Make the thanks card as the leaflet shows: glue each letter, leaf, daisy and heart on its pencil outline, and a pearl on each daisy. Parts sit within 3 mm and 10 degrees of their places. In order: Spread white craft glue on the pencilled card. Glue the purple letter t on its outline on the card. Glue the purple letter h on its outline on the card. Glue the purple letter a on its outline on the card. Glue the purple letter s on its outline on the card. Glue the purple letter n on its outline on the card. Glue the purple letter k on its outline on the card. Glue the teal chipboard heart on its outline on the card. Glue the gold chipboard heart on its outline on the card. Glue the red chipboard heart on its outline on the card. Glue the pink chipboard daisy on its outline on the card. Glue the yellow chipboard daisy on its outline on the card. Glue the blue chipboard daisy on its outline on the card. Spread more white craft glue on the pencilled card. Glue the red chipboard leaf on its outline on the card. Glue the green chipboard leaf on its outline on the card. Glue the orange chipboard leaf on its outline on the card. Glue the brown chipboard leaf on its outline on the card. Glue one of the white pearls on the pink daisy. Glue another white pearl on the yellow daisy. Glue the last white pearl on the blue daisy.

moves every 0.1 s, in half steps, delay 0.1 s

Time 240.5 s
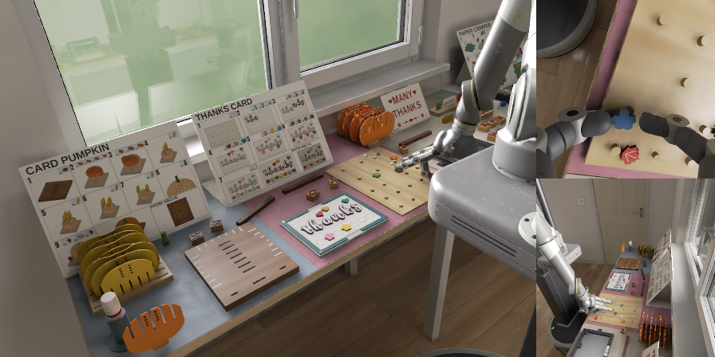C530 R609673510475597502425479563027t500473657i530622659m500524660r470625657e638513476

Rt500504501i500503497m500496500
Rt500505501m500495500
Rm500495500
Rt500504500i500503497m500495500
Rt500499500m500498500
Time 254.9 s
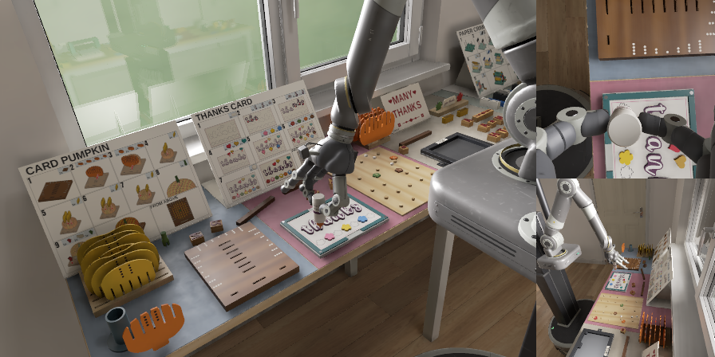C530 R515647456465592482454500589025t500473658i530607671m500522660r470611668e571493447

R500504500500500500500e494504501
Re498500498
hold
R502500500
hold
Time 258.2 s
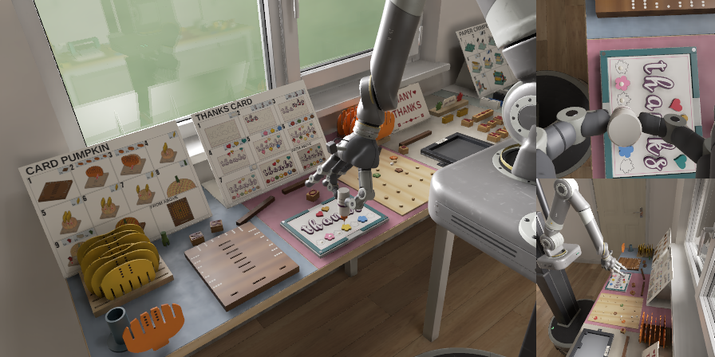C530 R531650466465592482454500589025t500473658i530607671m500522660r470611668e579493455

R500518500
R500508500
R509492505
R517480510
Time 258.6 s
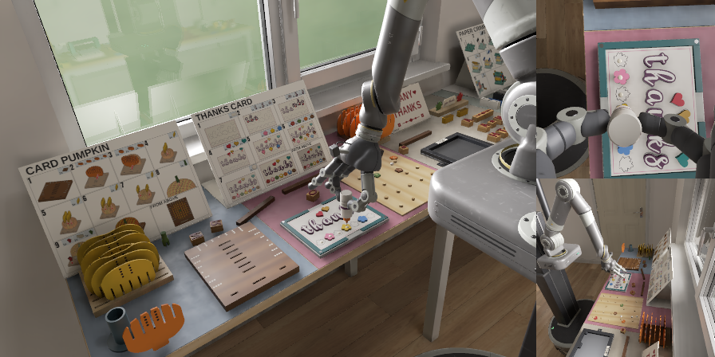C530 R533653468465592482454500589025t500473658i530607671m500522660r470611668e579496458

R524482515
R529492519e509494495
R522510515e503506510
R509528507e497518527
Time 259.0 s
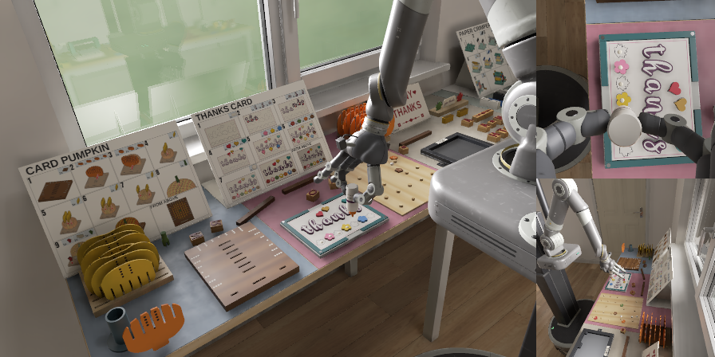C530 R538650471465592482454500589025t500473658i530607671m500522660r470611668e582493456

R502526502
hold
R506488503
R515472510
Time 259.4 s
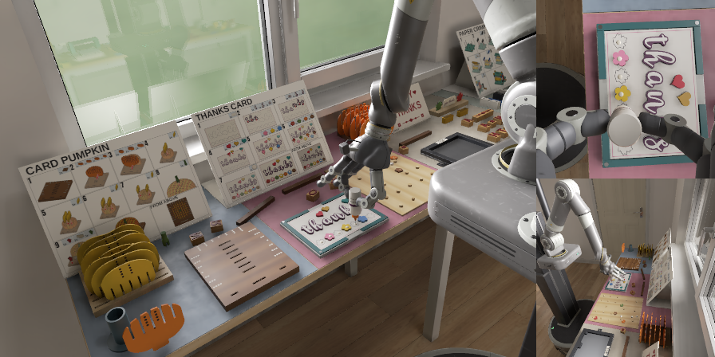C530 R539654472465592482454500589025t500473658i530607671m500522660r470611668e581497460

R524474515
R531490518
R522508515
R509520507
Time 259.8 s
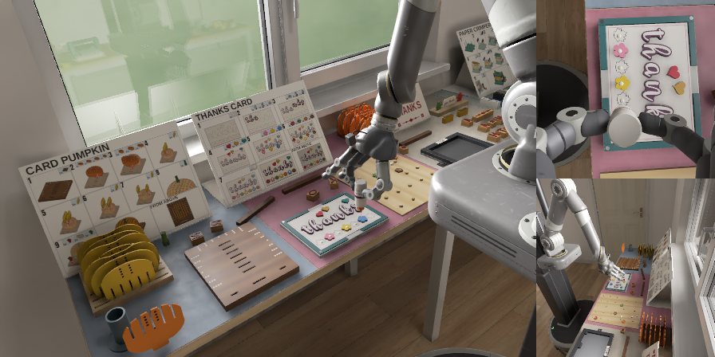C530 R544650475465592482454500589025t500473658i530607671m500522660r470611668e584494457

R502516500
hold
R507492505
R516480512
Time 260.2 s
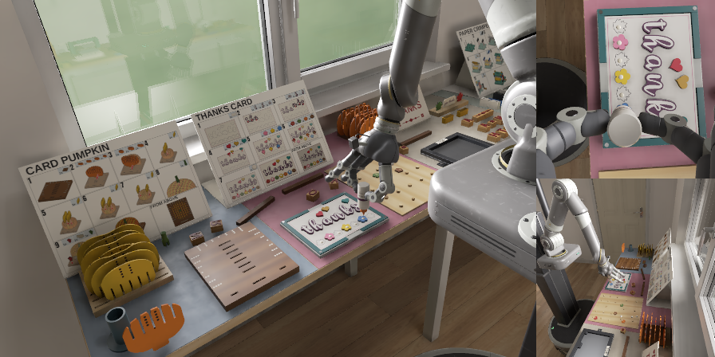C530 R545653476465592482454500589025t500473658i530607671m500522660r470611668e584496460

R524482517
R531494518
R522510515
R509528507
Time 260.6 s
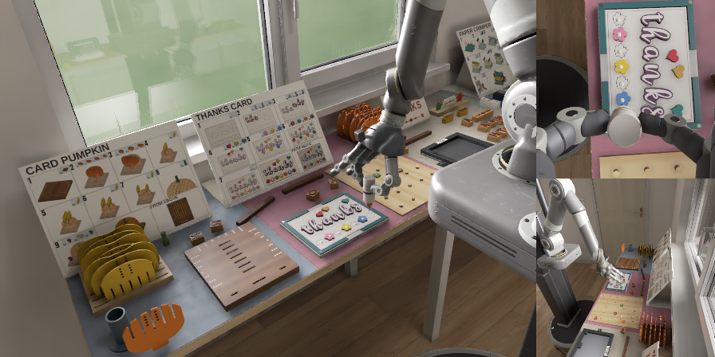C530 R550650479465592482454500589025t500473658i530607671m500522660r470611668e587494459

R500526500
hold
R500488500
R500474500
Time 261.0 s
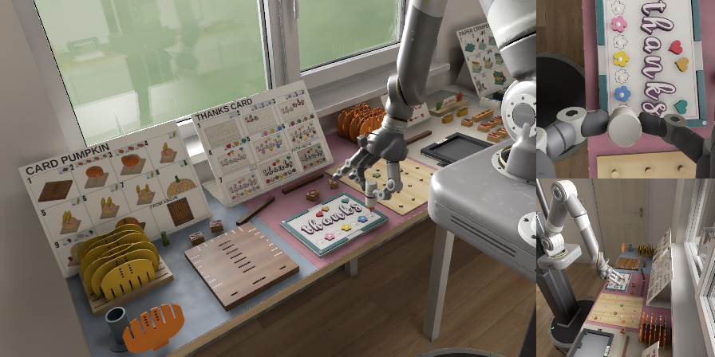C530 R551654480465592482454500589025t500473658i530607671m500522660r470611668e587497463

R500476500
hold
R500498500
hold
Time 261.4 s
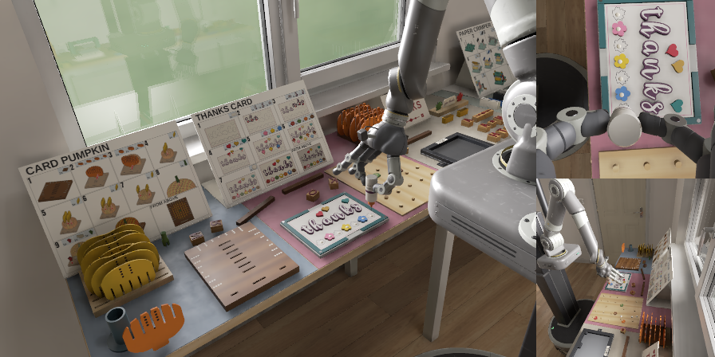C530 R551650480465592482454500589025t500473658i530607671m500522660r470611668e587494459

hold
R500486500
R496468499500502500500
R478452485500506500500
